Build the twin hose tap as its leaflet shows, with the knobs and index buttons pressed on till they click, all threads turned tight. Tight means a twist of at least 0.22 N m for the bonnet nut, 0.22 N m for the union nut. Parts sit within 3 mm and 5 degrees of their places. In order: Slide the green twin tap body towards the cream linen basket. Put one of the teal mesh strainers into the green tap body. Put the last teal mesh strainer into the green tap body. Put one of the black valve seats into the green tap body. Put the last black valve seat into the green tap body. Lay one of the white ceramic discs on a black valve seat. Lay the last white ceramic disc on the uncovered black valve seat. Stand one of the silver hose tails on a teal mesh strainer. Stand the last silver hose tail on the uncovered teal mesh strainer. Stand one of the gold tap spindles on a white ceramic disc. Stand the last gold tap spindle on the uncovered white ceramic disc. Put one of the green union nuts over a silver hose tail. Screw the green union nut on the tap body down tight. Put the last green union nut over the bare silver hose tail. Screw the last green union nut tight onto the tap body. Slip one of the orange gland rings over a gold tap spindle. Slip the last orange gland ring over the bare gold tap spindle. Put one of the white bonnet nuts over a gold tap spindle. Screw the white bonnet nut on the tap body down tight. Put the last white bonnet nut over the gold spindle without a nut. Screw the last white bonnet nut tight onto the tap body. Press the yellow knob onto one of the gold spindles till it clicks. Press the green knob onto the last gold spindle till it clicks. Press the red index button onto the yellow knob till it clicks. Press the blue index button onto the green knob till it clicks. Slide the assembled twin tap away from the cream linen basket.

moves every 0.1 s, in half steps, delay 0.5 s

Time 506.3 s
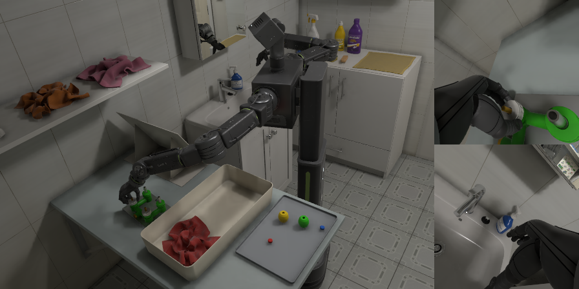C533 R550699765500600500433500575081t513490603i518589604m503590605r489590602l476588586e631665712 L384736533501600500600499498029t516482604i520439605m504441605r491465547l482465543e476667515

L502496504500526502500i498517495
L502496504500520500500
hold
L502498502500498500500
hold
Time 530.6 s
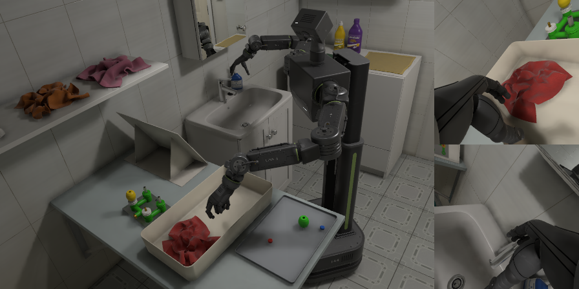C533 R512699745500600500402500522081t513490603i518589604m503590605r489590602l476588586e609665748 L483718485499600500585501552051t513493605i520429605m505429605r492467555l482467550e578665502

B489496517
hold
hold
hold
hold
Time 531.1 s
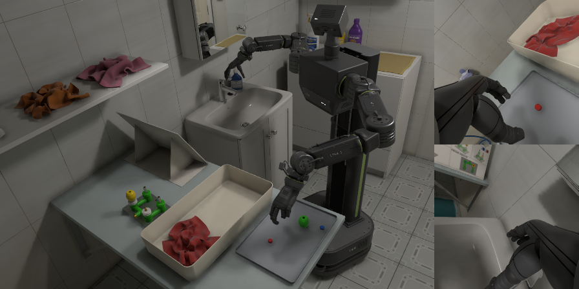C533 R505699734500600500400500501081t513490603i518589604m503590605r489590602l476588586e599665758 L533718474499600499572501569051t513493605i520429605m505429605r492467555l482467550e622665511

hold
hold
hold
hold
L511508512
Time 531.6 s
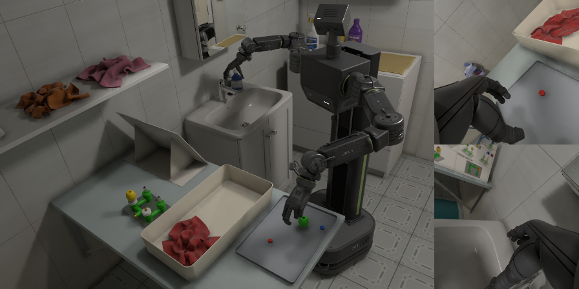C533 R504699732500600500400500497081t513490603i518589604m503590605r489590602l476588586e597665759 L540718473500600499570501571051t513493605i520429605m505429605r492467555l482467550e628665513

L522516526
L536528543
L544538555
L546544558502498499500
L543546558
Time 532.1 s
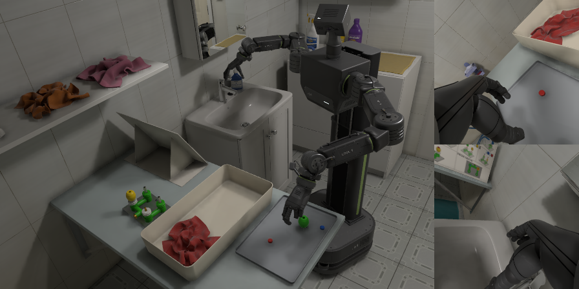C533 R504699732500600500400500498081t513490603i518589604m503590605r489590602l476588586e598665759 L540718473500600499570501571051t513493605i520429605m505429605r492467555l482467550e628665513

L538544549
L531542542
L523538528
L515532519
L509522511
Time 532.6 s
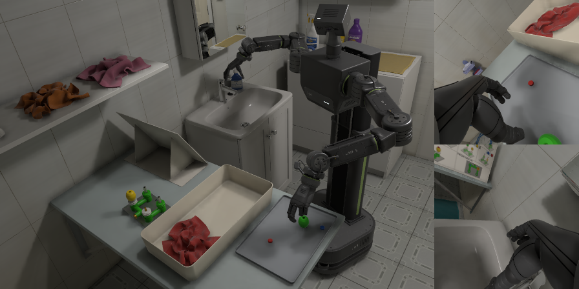C533 R505699732500600500400500498081t513490603i518589604m503590605r489590602l476588586e598665759 L547724482500600499570501572051t513493605i520429605m505429605r492467555l482467550e636666512

L506510506
hold
hold
hold
L502514499
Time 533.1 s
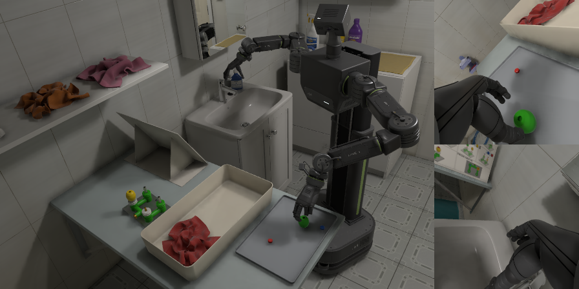C533 R504699732500600500400500498081t513490603i518589604m503590605r489590602l476588586e597665759 L552733490500600499569500572051t513493605i520429605m505429605r492467555l482467550e641669513

L502528499501498502500
L501536502
L501534502
L501526502
L503520501
hold
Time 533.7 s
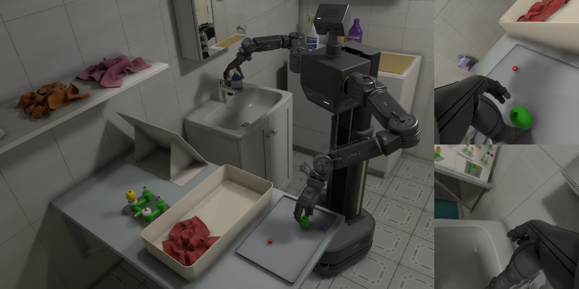C533 R504699732500600500400500498081t513490603i518589604m503590605r489590602l476588586e597665759 L553735490500600500569500572051t513493605i520429605m505429605r492467555l482467550e642669513

L503504501
hold
hold
Lt500495500i500505500m500505500
hold
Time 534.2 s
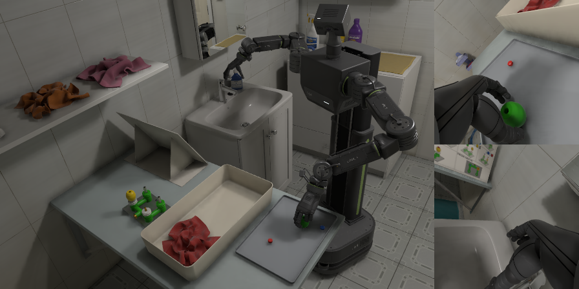C533 R504699732500600500400500498081t513490603i518589604m503590605r489590602l476588586e597665759 L553742490500600500569500573051t513493605i520429605m505429605r492467555l482467550e640671513

Lt500495500i500505500m500505500
Lt500496500i500505500m500505500
Lt500496500i500505500m500505500
Lt500496500i500505500m500504500
Lt500499500i500505500m500505500
Lt500497500i500501500m500501500
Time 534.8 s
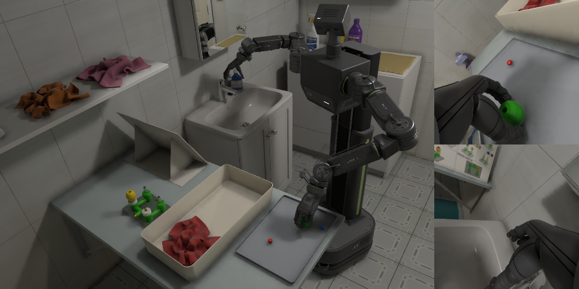C533 R504699732500600500400500498081t513490603i518589604m503590605r489590602l476588586e597665759 L553742490500600500569500573043t513489605i520433605m505433605r492467555l482467550e640671513

Lt500492498i500502499m500502499r500499499l501500499
Lt501486498i500503499m500503499r500500497l501500498
L500494500i499505499m500504499
L500486500t501488498i499507499m500507498l500500498
L499476498r500500498l500500498
L495466496r500500498
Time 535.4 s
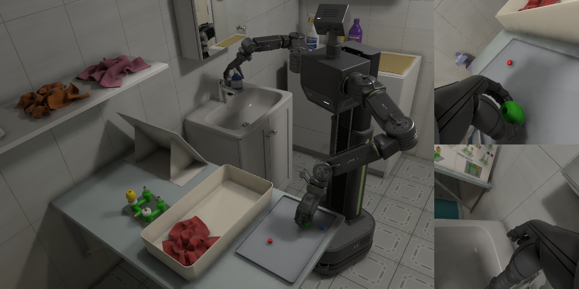C533 R504699732500600500400500498081t513490603i518589604m503590605r489590602l476588586e597665759 L553742490500600500569500573035t513487605i520439606m505439605r492467555l482467550e640671513

L486458490r500500498l500500498e492484498
L477450484e482482498
L467444476r500500498l500499498e472482497
L459438472e467480498
L451430466
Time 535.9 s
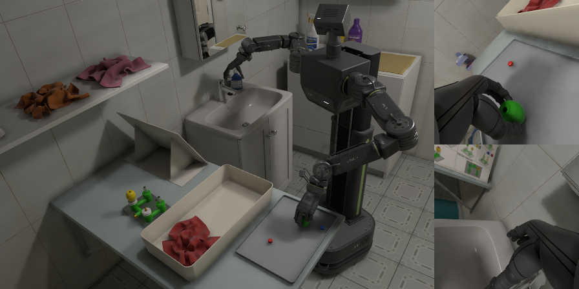C533 R504699732500600500400500498081t513490603i518589604m503590605r489590602l476588586e597665759 L553741490500600500569500573033t513484604i520438605m505438605r492467552l482467547e640671513

L444424460r499499499l500499499
L438420455
L432420452
L434434455
L443460461r500499499l500500499
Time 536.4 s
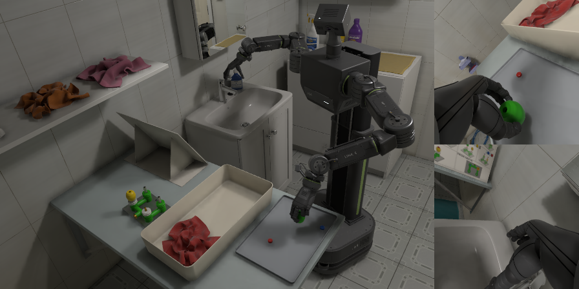C533 R504699732500600500400500498081t513490603i518589604m503590605r489590602l476588586e597665759 L547731486500600500569500573033t513484604i520439605m505438605r492467549l482466544e636668513

L459484472498498501500
hold
hold
hold
hold
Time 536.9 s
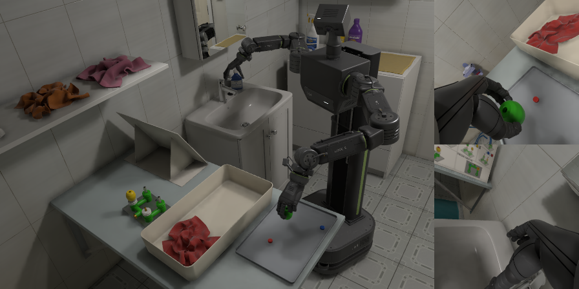C533 R504699732500600500400500498081t513490603i518589604m503590605r489590602l476588586e598666759 L534715477500600501569499572033t513484604i520439605m505439605r491466548l482465543e623664513

hold
B501500499
B506501493
B516503480
B528504465
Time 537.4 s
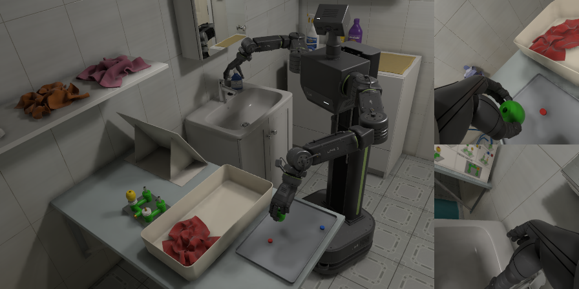C533 R504699732500600500400500498081t513490603i518589604m503590605r489590602l476588586e598666759 L529713473500600500568500573033t513484604i520439605m505439605r491465547l482465543e616663515

B538505452
B547506443
B553506435
B556506431
B556506429
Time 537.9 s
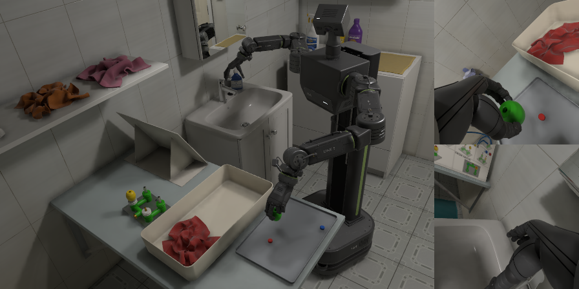C533 R505699734500600499400500500081t513490603i518589604m503590605r489590602l476588586e598666758 L523712474499600500570501571033t513484604i520439605m505439605r491465547l482465543e610664513

B555506432
B550506438
B543505446
B534504457
B523503471
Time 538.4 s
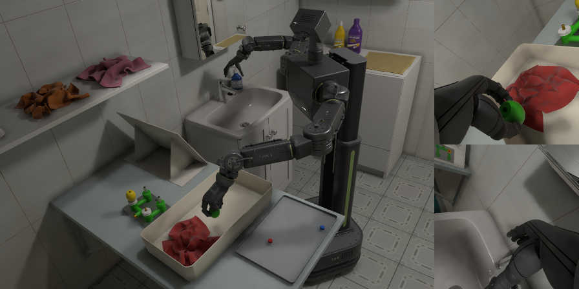C533 R505699745500600500402500522081t513490603i518589604m503590605r489590602l476588586e602666749 L466714487500600501584500554033t513484604i520439605m505439605r491465547l482465543e561664507

B511502486
hold
hold
L503498499
hold
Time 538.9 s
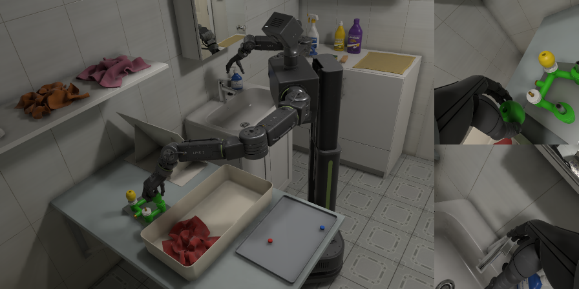C533 R507699756500600500409500542081t513490603i518589604m503590605r489590602l476588586e604666738 L414714513500600500594500535033t513484604i520439605m505439605r491465547l482465543e512663511

hold
hold
hold
L493508496
L480520496
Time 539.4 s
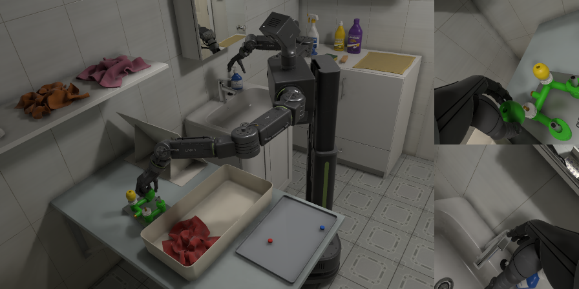C533 R509699757500600500410500544081t513490603i518589604m503590605r489590602l476588586e604666737 L410713516499600500594500533033t513484604i520439605m505439605r491465547l482465543e506663512

R500500500 L469534495500498500500
L467538494
L473534495
L482528495
L492516498
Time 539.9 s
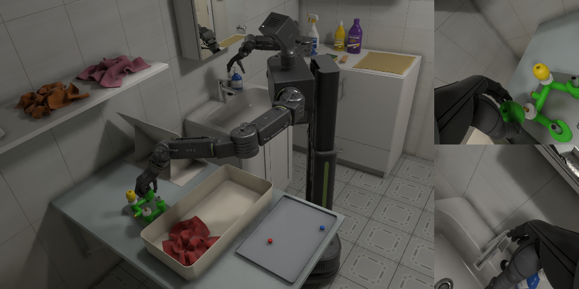C533 R508699757500600500410500544081t513490603i518589604m503590605r489590602l476588586e603666737 L409713516500600500594500533033t513484604i520439605m505439605r491465547l482465543e506664513

hold
hold
hold
Lt502485497i499508498m500508498r500499500
L501502498t502476494i499513497m500512496l500500501
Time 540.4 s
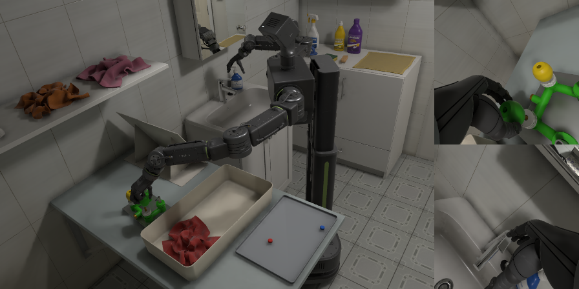C533 R508699757500600500410500544081t513490603i518589604m503590605r489590602l476588586e603666738 L402721515500600501594500534033t513484604i520439605m505439605r491465547l482465543e499668519

L501506498t503472491i498515496m500514495
L500510500t503471491
L500512500i498515496m500514495
L500512500l501500499
L503512499
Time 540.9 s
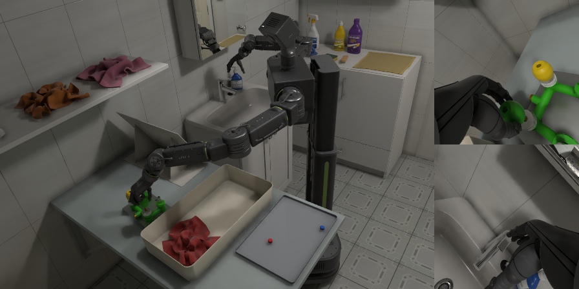C533 R508699757500600500410500544081t513490603i518589604m503590605r489590602l476588586e603666737 L402722515500600500594500534033t513484604i520439605m505439605r492465547l482465543e499668520

L503512499
L503514499
L503514499
L502514501
L502512501
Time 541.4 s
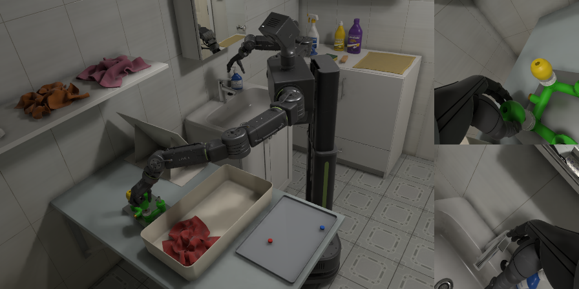C533 R508699757500600500410500544081t513490603i518589604m503590605r489590602l476588586e603666737 L401724515500600500594500534031t513484605i520440605m505439605r492464547l482465543e498669520

L502512501
L503516499
L503518499
L503520499
L501524498
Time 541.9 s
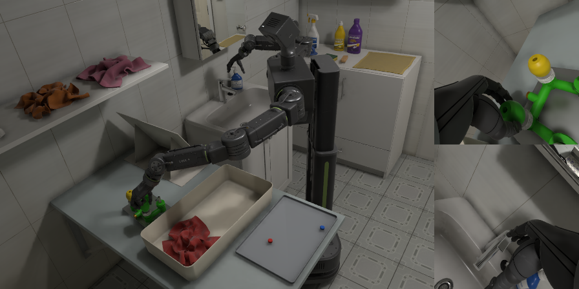C533 R508699757500600500410500544081t513490603i518589604m503590605r489590602l476588586e603666737 L401727515500600500594500534031t513484605i520440605m505439605r492464547l482465542e498671521

L501526498
L501526498
L502526501
hold
hold
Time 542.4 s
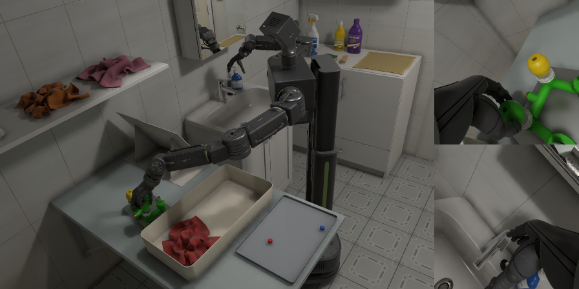C533 R509699758500600500410500544081t513490603i518589604m503590605r489590602l476588586e603665738 L401727515499600500594501534032t513484604i520439605m505439605r492464547l482465542e498671521

L497504496500500500500
L499504497501500498500
hold
hold
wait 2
L501500498
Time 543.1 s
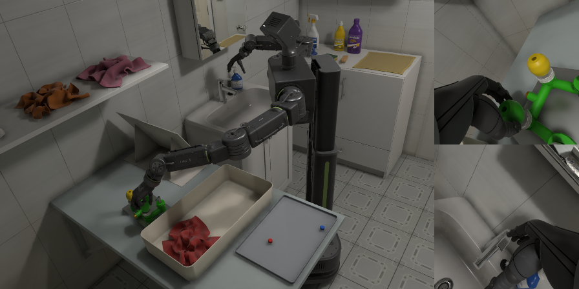C533 R509699758500600499410500544081t513490603i518589604m503590605r489590602l476588586e603666738 L401727515499600500594501534032t513483604i520439605m505439605r492464547l482465542e498672521

hold
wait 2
L503498499
hold
Lt502471491i498514497m499513496
hold
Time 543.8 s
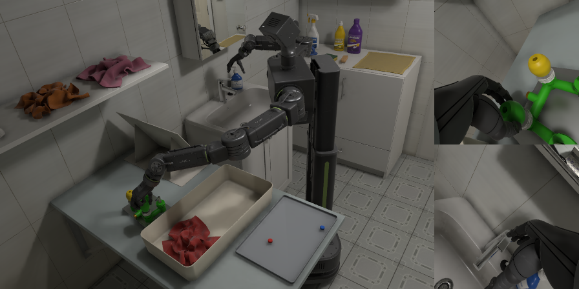C533 R508699757500600500410500544081t513490603i518589604m503590605r489590602l476588586e603666738 L401727515500600501594500534031t513484604i520440605m505440605r492464547l482465542e498671521

R503500499
L501500498t501483496i499508498m500507498
Lt500499500i500501500m501501500
Lt500501500i500499500m501499500
Lt500501500i500498500m500498500
Lt500501500i500498500m500498500
Lt500502500i500497500m500497500
Lt500507500i500493500m500493500r500501502l500501501
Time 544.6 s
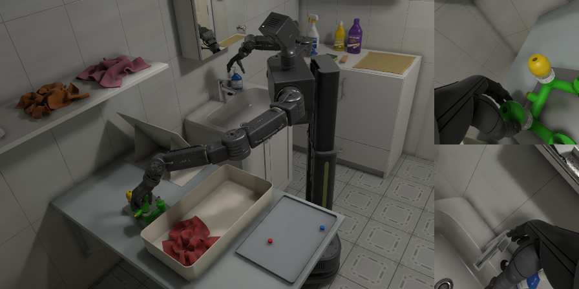C533 R508699757500600500410500544081t513490603i518589604m503590605r489590602l476588586e603666738 L401727515499600501594500534032t513484604i520439605m504439605r492464547l482465542e498671521

Lt500505500m500494500r500501503l500502504
Lt500503500l500501503
Lt500499500r500501506l500501505
L503494499
L504488502
L508476502l501500501
L517462502r500500501l501500501
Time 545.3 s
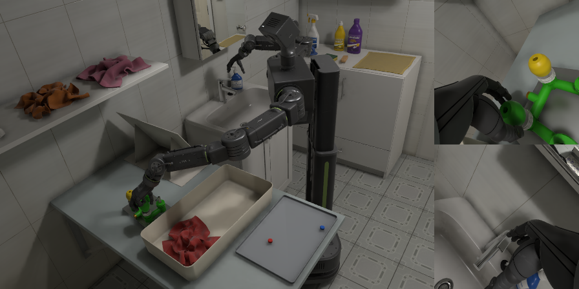C533 R508699757500600500410500544081t513490603i518589604m503590605r489590602l476588586e603666737 L401727515499600501594500534047t513492605i520432606m505432605r492465549l482466544e498671521

L533452502
L553450504l500500501
L568462505
L570480506
L557496504
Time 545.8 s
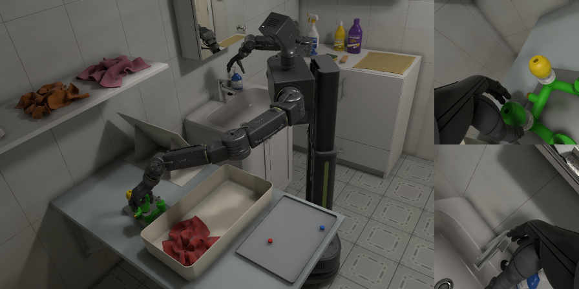C533 R508699757500600500410500544081t513490603i518589604m503590605r489590602l476588586e603666737 L401726515499600501594500534047t513491605i520431606m505431605r492466555l482467549e498671520

L535502503
hold
L506500501499500497500
hold
hold
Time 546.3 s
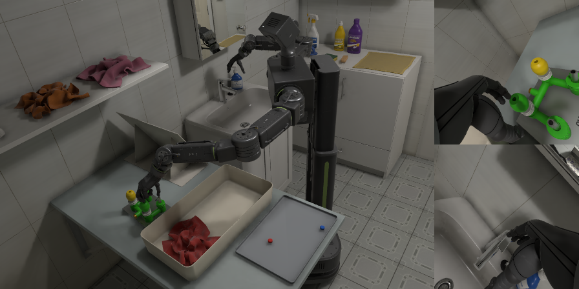C533 R508699757500600500410500544081t513490603i518589604m503590605r489590602l476588586e603666737 L411717516499600500594501534047t513491605i520431606m505431605r492466556l482467550e508666510

hold
B495501508
B486502522
B476503539
B468504553
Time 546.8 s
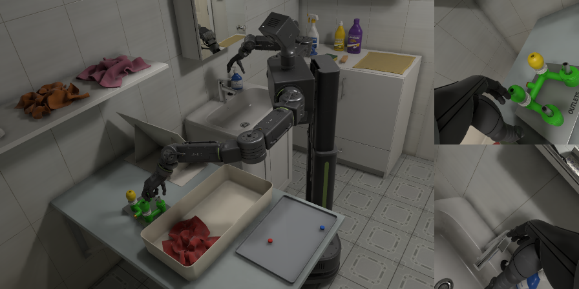C533 R508699757500600500410500544081t513490603i518589604m503590605r489590602l476588586e603666738 L415718516500600500594500534047t513491605i520431606m505431605r492466556l482467550e511666508

B462505563
B459505568
B458505568
B461504564
B467504554
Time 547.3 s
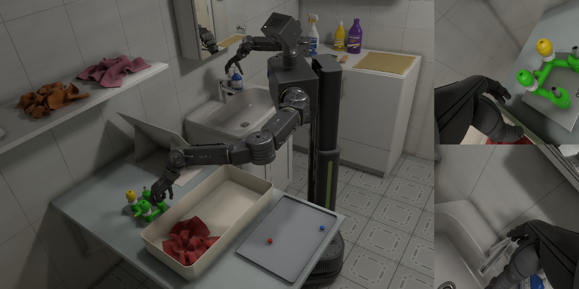C533 R505700752500600499408500539081t513490603i518589604m503590605r489590602l476588586e602666738 L427718506501600500592500540047t513491605i520431606m505431605r492466556l482467550e524666503

B476503541
B486502524
hold
hold
hold
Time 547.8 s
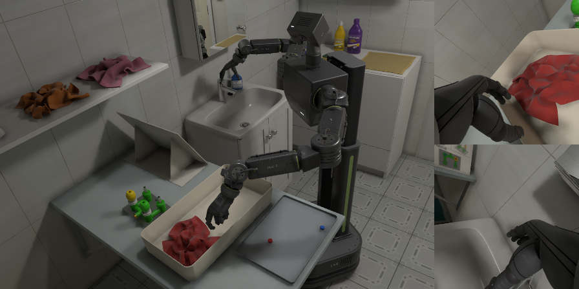C533 R498699730500600500401500516081t513490603i518589604m503590605r489590602l476588586e594666740 L482718472500600500580500561047t513491605i520431606m505431605r492466556l482467550e575666493

hold
hold
L519508508
L533524514
L550546523
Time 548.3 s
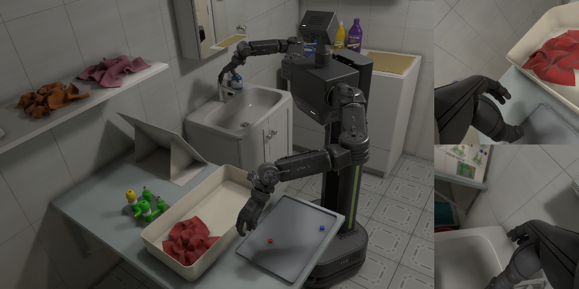C533 R496699722500600500400500508081t513490603i518589604m503590605r489590602l476588586e591665740 L501718464500600500574500567047t513491605i520431606m505431605r492466556l482467550e592666493

L565558529
L574566533
L572566534
L561562530
L549558525
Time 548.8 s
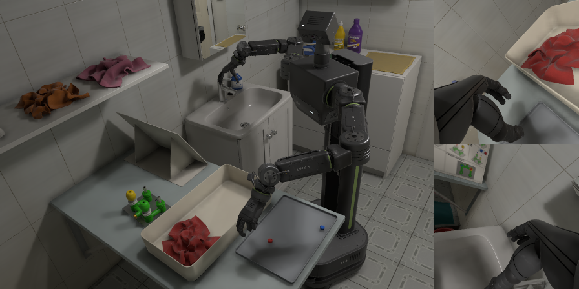C533 R496699723500600500400500508081t513490603i518589604m503590605r489590602l476588586e592666740 L502719465500600500574500567047t513491605i520431606m505431605r492466556l482467550e594667492

L534548516
L523540509
L512524505
hold
hold
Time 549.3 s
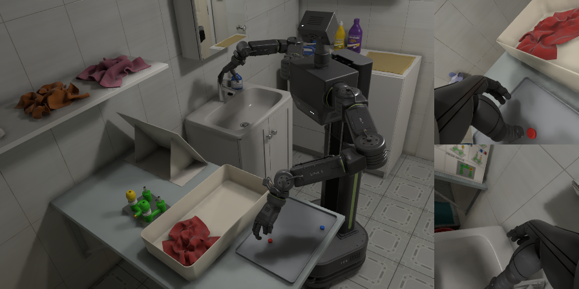C533 R496699723500600500400500508081t513490603i518589604m503590605r489590602l476588586e591666740 L516732472500600499574501567047t513491605i520431606m505431605r492466556l482467550e607670490

hold
Lt500497500i500502500m500503500
Lt500492500i500508500m500508500
Lt500497500i500501500m500501500
Lt500488498i499506499m500505499r500500499l500500499
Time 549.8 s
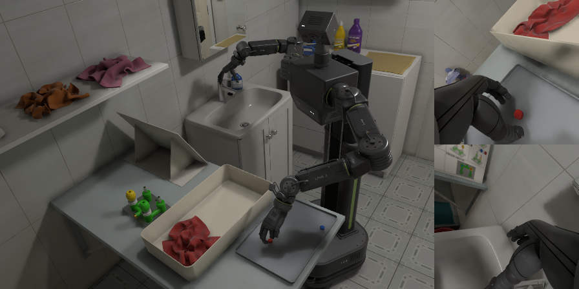C533 R496699722500600500400500508081t513490603i518589604m503590605r489590602l476588586e591666740 L520740474500600500574500567047t513491605i520431606m505431605r492466556l482467550e610672491

Lt499497500i500505500m500504500r500501500l501500500
Lt499497500r500501500l501500500
Lt500499500i500501500m500501500r500500501
Lt501487497i499506498m500506498r500499498l500500499
L501500502t500499500i500501500m500502500r500499500l499500500
L500510500500498500500t500494499i500504499m500504499r500500499
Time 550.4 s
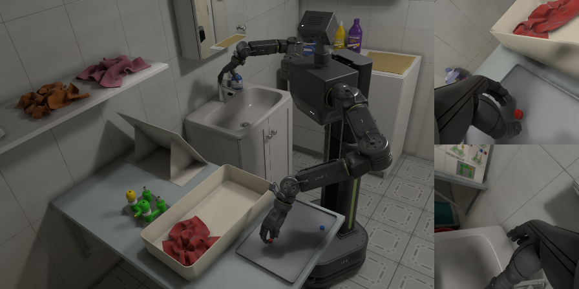C533 R496699723500600500400500508081t513490603i518589604m503590605r489590602l476588586e591666740 L520740474500600500574500567032t513482604i520437605m505436605r492466555l482467550e610672491

L496520498t499506501i500498501m501499501r500500501l500500501
L496524498t500504501
L497524500i500498501m500498501
L501518502
L503512500
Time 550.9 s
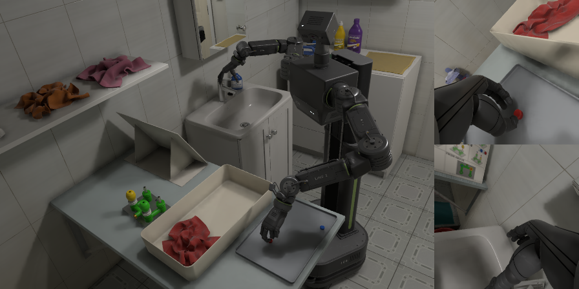C533 R496699723500600500400500508081t513490603i518589604m503590605r489590602l476588586e591666740 L520740474500600500574500567021t513476603i520442605m505442605r492466555l482467549e610672491

L503506500
hold
hold
hold
Lt500497500i500504500m500503500
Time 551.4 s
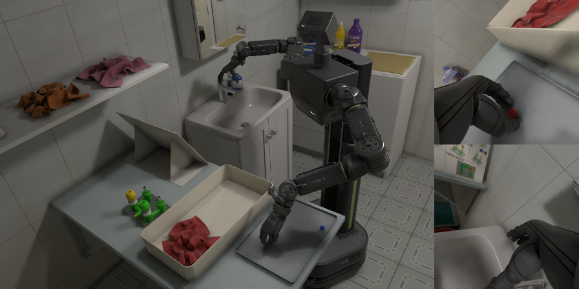C533 R496699722500600500400500508081t513490603i518589604m503590605r489590602l476588586e591666740 L519745474500600500574500567026t513480604i520441606m505441605r492466556l482467550e607674491

Lt500494500i500506500m500505500
Li500506500m500505500
Lt500495500i500506500m500505500
Lt500496500i500506500m500505500
Lt500496500i500506500m500505500
Lt500499499i500502499m500501499
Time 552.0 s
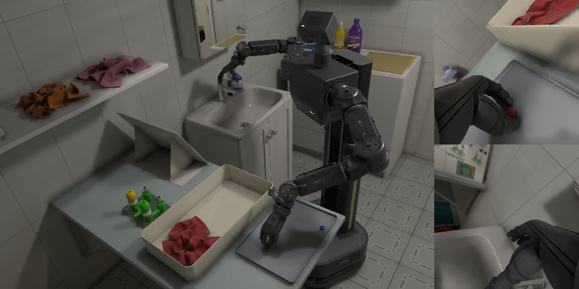C533 R496699723500600500400500508081t513490603i518589604m503590605r489590602l476588586e591666740 L519746474500600500574500567023t513478605i520443606m505443605r492466556l482467550e607674491

Lt500494498i500503499m500502499r500500499l500500499
Lt501492498r500500497l500500498
L501490502i499503499l501500498
L500480500i499504499m500503499l501500498
L496468501r500500498l501500498
